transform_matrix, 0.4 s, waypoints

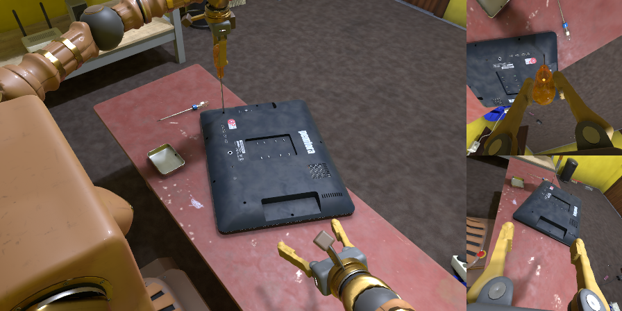R 434 -180 220, 27 84 -47, 96 -25 9, 100. L 620 385 265, 2 0 -100, 33 95 1, 31. Camera 111 -383 846, 39 55 -74, 81 -59 -1
right matrix: 0.038 0.963 0.265 0.434 0.476 -0.251 0.843 -0.180 0.878 0.094 -0.469 0.220; gripper: 0.100
left matrix: -0.945 0.326 0.021 0.620 0.327 0.945 0.005 0.385 -0.018 0.012 -1.000 0.265; gripper: 0.031

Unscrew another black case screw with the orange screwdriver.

right matrix: 0.039 0.964 0.264 0.434 0.477 -0.250 0.843 -0.180 0.878 0.093 -0.469 0.220
left matrix: -0.948 0.317 0.014 0.620 0.317 0.948 0.000 0.384 -0.014 0.005 -1.000 0.261; gripper: 0.022
